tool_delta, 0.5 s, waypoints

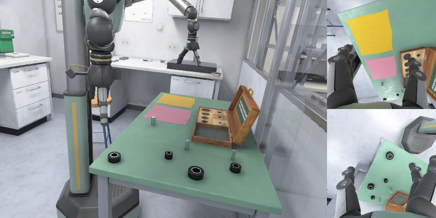R -173 246 635, -1 100 3, -34 -3 94, 126, tips 0 -76 145, 23 102 129, 0 74 147, -23 102 129. L 189 185 1494, 0 100 0, 86 0 -51, 126, tips 0 76 145, 23 -74 147, 0 -74 147, -23 -74 147. Base. Camera 465, 3 33 94, 100 -8 0

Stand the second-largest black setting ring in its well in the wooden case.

R501500500500500500500t500500500i500500500m500500500r500500500 L500499500500500500500 B549551483
